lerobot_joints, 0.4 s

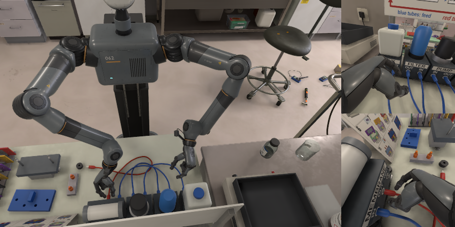R joints 84 42 -125 109 45 -63 -136, 542 -131 901, 57 29 -77, -13 -89 -44, 14, tips 25 24 124, 25 69 124, 6 40 65, -13 38 59. L joints 79 73 -137 112 -45 -40 -156, 499 189 951, 27 -61 -74, -91 -41 0, 19, tips 26 -20 124, 26 -72 125, 6 -40 65, -13 -38 59. Torso joints 793. Base. Camera 918 36 1937, -61 14 -78, 15 99 6
{"right_j1.pos": 83.9, "right_j2.pos": 41.6, "right_j3.pos": -124.9, "right_j4.pos": 109.2, "right_j5.pos": 44.7, "right_j6.pos": -62.7, "right_j7.pos": -136.1, "right_grip.pos": 14, "right_thumb_x.pos": 25.5, "right_thumb_y.pos": 24.1, "right_thumb_z.pos": 123.7, "right_index_x.pos": 25.5, "right_index_y.pos": 68.5, "right_index_z.pos": 124.5, "right_middle_x.pos": 5.6, "right_middle_y.pos": 40.2, "right_middle_z.pos": 64.6, "right_ring_x.pos": -13.0, "right_ring_y.pos": 37.6, "right_ring_z.pos": 58.8, "left_j1.pos": 78.9, "left_j2.pos": 73.5, "left_j3.pos": -136.9, "left_j4.pos": 112.0, "left_j5.pos": -44.8, "left_j6.pos": -39.6, "left_j7.pos": -156.4, "left_grip.pos": 20, "left_thumb_x.pos": 25.5, "left_thumb_y.pos": -20.2, "left_thumb_z.pos": 124.0, "left_index_x.pos": 25.8, "left_index_y.pos": -71.8, "left_index_z.pos": 124.9, "left_middle_x.pos": 5.6, "left_middle_y.pos": -40.0, "left_middle_z.pos": 64.9, "left_ring_x.pos": -13.0, "left_ring_y.pos": -37.6, "left_ring_z.pos": 59.0, "t1.pos": 792.8, "forward.pos": 0.0, "left.pos": 0.0, "turn_left.pos": 0.0}

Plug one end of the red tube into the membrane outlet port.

{"right_j1.pos": 84.0, "right_j2.pos": 41.6, "right_j3.pos": -124.9, "right_j4.pos": 109.2, "right_j5.pos": 44.7, "right_j6.pos": -62.7, "right_j7.pos": -136.1, "right_grip.pos": 0, "right_thumb_x.pos": 24.5, "right_thumb_y.pos": 37.1, "right_thumb_z.pos": 123.7, "right_index_x.pos": 24.4, "right_index_y.pos": 55.2, "right_index_z.pos": 122.0, "right_middle_x.pos": 5.6, "right_middle_y.pos": 40.3, "right_middle_z.pos": 64.5, "right_ring_x.pos": -12.7, "right_ring_y.pos": 37.7, "right_ring_z.pos": 58.9, "left_j1.pos": 78.9, "left_j2.pos": 73.5, "left_j3.pos": -136.9, "left_j4.pos": 112.0, "left_j5.pos": -44.8, "left_j6.pos": -39.6, "left_j7.pos": -156.3, "left_grip.pos": 20, "left_thumb_x.pos": 25.5, "left_thumb_y.pos": -20.3, "left_thumb_z.pos": 124.0, "left_index_x.pos": 25.5, "left_index_y.pos": -72.4, "left_index_z.pos": 124.7, "left_middle_x.pos": 5.6, "left_middle_y.pos": -40.0, "left_middle_z.pos": 64.8, "left_ring_x.pos": -12.7, "left_ring_y.pos": -37.6, "left_ring_z.pos": 59.8, "t1.pos": 792.8, "forward.pos": 0.0, "left.pos": 0.0, "turn_left.pos": 0.0}
